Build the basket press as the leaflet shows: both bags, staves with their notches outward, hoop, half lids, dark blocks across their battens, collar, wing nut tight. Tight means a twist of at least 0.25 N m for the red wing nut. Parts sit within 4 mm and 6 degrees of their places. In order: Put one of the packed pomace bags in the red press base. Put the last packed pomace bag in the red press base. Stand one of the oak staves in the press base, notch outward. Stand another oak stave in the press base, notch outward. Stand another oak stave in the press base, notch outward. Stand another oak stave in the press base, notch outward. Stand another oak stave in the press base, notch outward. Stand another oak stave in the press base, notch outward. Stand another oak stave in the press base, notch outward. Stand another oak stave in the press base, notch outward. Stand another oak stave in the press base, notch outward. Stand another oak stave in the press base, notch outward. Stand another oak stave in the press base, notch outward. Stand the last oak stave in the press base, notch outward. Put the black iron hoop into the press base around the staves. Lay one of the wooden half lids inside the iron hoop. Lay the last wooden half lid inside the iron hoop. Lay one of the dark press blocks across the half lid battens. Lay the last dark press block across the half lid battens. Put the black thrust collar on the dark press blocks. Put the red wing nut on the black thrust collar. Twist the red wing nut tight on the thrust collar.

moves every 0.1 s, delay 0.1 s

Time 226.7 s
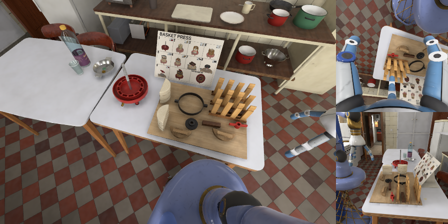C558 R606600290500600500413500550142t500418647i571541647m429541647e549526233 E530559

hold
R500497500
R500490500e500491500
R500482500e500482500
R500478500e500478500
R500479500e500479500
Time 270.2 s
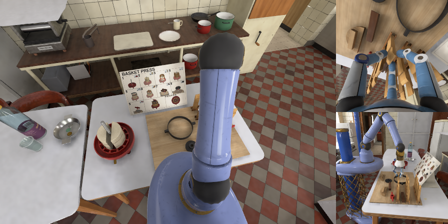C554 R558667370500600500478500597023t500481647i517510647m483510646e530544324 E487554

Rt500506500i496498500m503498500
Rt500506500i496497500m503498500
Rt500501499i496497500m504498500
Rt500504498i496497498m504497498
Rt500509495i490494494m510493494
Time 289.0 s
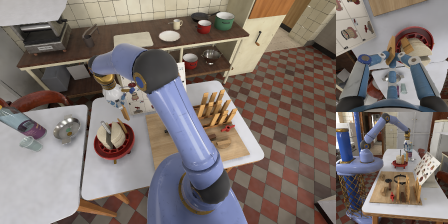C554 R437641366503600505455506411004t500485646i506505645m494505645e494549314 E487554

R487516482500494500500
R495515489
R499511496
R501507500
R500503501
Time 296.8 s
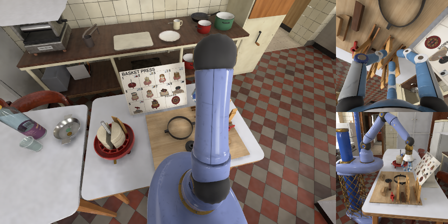C554 R550656387499600500470500595026t500479647i518510647m482510646e527545325 E487554

R507508502
R501507500
R500504499
R499502500
R499501500
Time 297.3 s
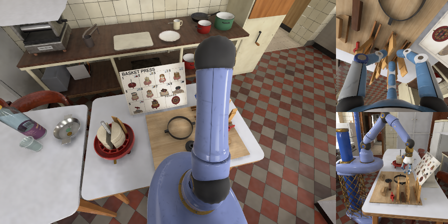C554 R554659387500600500477500597026t500479647i518510647m482510646e528548328 E487554

hold
R500500500
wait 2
R501508500500501500500
R501516501500502500500
R501518501e499509509
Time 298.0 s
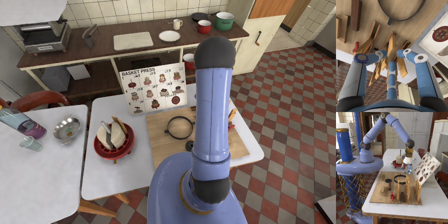C554 R554661388500600500477500597026t500479647i518510647m482510646e528549329 E487554

R501516500e499508508
R500509500e500504504
R500503500e500501501
Re500499500
Rt500503500i498499500m502499500
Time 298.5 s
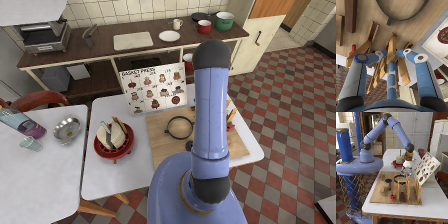C554 R554667388500600500479500598026t500479647i518510647m482510646e528552332 E487554

Rt500505500i496498500m504498500
Rt500505500i496498500
Rt500505500i496498500m504498500
Rt500505500i496498500m504498500
Rt500505500i496497500m504498500
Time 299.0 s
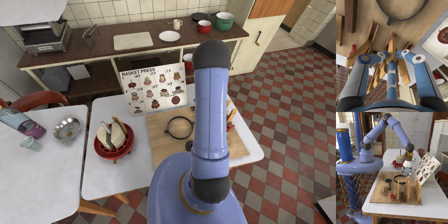C554 R554668388500600500478500598017t500484647i515508647m485509646e528552332 E487554

Rt500502499i499499499m501499499
Rt500506497i493495496m507495496
Rt500512494i487492492m513491492
Rt500515492i484490490m516489490
Ri488490492m511490492
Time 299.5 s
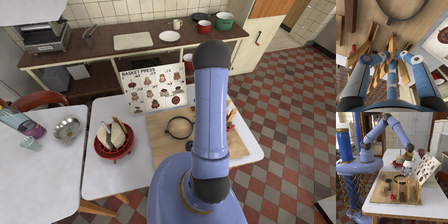C554 R554668388500600500478500598008t500487647i509507645m491507645e528552332 E487554

Rt500516491i491490493
Rt500515492m508489494
Ri492489494
hold
R500498500
R500486500i493488494m507488494
R498472500
R489464498
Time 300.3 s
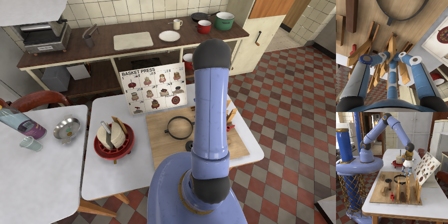C554 R554665388500600500478500598005t500487647i506506644m493506644e528551331 E487554

R477462496t500517491i494488494m506488494
R462468494
R449477493
R443483492499501500500
R442486492498501500500i495488494m505488494
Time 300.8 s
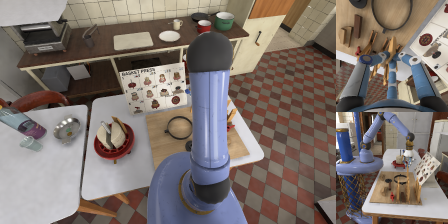C554 R538648385500600500478500598005t500486647i507505644m493506644e521542319 E487554

R442487491
R442487491i496488495m504488495
R442488491499500500500e480499488
R442487492e479501490
R442488491499501500500
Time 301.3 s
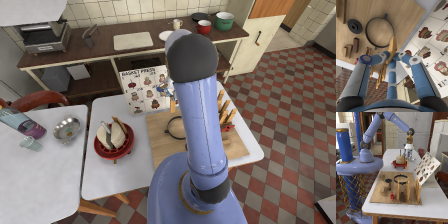C554 R505640380501600498480502598005t500486647i507505644m493505644e510539310 E487554

R442487491t500518490i497488495m503488495
R442487491499500501500
R442488491498500501500
R442488492
R442488492499501500500
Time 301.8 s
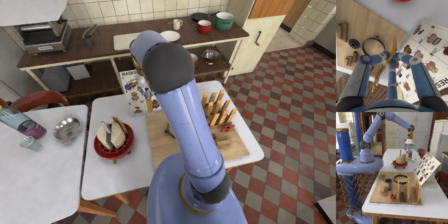C554 R473633375502600496480504598005t500486647i507505644m493505644e500541307 E487554

R442487491
R442488491
R442488491499500501500
R443488491
R448491493
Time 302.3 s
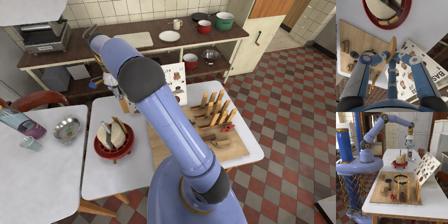C554 R440626370502600495481506598005t500486647i507505644m493505644e486550309 E487554

R455497493499501500500
R469514495t500519489i498488495
R481530498500500501500
R492539497
R499542494e494502493
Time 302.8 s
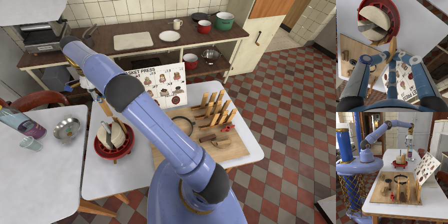C554 R419630367503600494482507598005t500486647i507505644m493505644e475564313 E487554

R503534489
R504525485
R503516490
R501510497
R500507500
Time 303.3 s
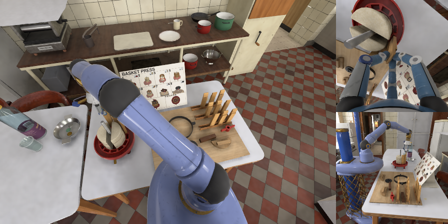C554 R419647362502600494482506598005t500486647i507505644m493505644e473563310 E487554

R500504500
hold
R501500500
hold
hold
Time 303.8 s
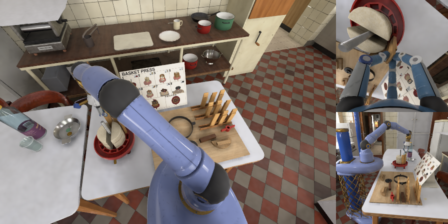C554 R419649362502600494482506598005t500486647i507505644m493505644e472564310 E487554

hold
R500501499
R502502499
R503503498501501501500
R503503498
R502504499501500500500
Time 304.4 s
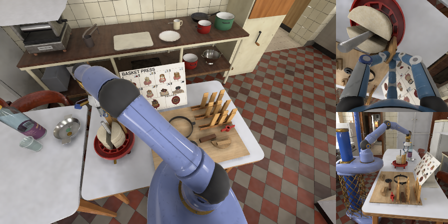C554 R420650361501600494483506598005t500486647i507505644m493505644e473563309 E487554

R501505500
R501505500
R500504500
R500504500
R500505500
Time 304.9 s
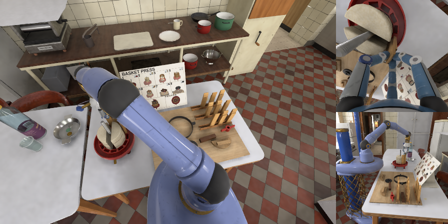C554 R421653361501600495483505598005t500486647i507505644m493505644e472563309 E487554

R501505500
R501504500
R500504500
R500505500
R500505500
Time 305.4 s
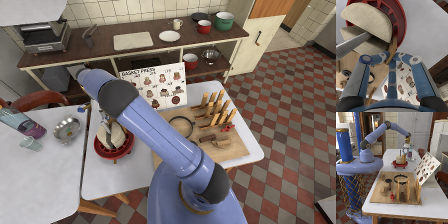C554 R421655361501600495483505598005t500486647i507505644m493505644e472564309 E487554

R500505500
R501503500
R501501500
hold
hold
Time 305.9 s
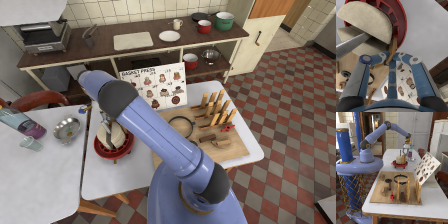C554 R421657361501600495483505598005t500486647i507505644m493505644e472565309 E487554

R500501500t500510495i498495498m502495498
Rt500500501i499500500m501500500
Rt500499500i501500500m499500500
Rt500499500i502500500m498500500
Rt500499499i503501500m497501500
Rt500498499i503501500m497501500
Rt500497499i504502500m496502500
hold
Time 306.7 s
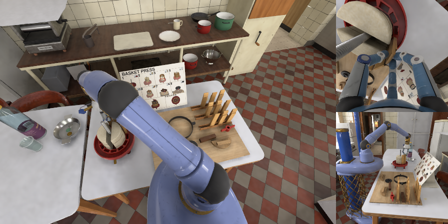C554 R421658361502600495483505598011t500483647i509507644m491507644e471565309 E487554

Ri503501501m497501501
Ri503501502m496501502
Ri503501502
Rt500501500i503501501m497501501
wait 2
R500484500
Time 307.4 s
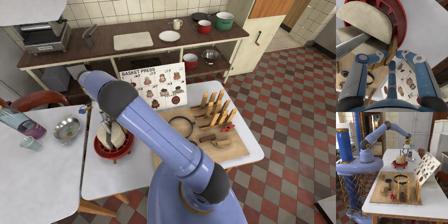C554 R421658361501600495483505598021t500481647i515509646m485509646e471565309 E487554

R501469500
R509463500
R519464501500500500500t500498500i502501500m498501500
R537476503
R553489504500499500500t500498500
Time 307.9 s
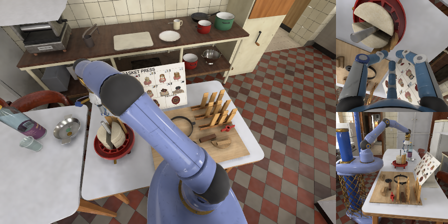C554 R425643361501600496483504598022t500481647i516510646m484510646e477557307 E487554

R561499504
R563505504501499499500
R564507505
R564507505e525485496
R563507504500499499500e523487497
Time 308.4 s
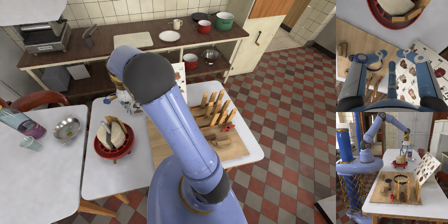C554 R457642364500600497481503598025t500479647i518510646m482511646e494542304 E487554

R563507504e523489499
R563507505
R563507504500499500500
R563507504
R563507504501500499500
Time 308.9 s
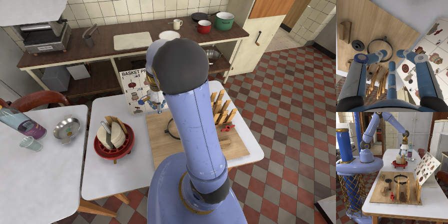C554 R492647366500600497480503598025t500479647i518510646m482511646e508537303 E487554

R562507505501499499500
R562507505
R563507504
R562507504
R562508504501499499500
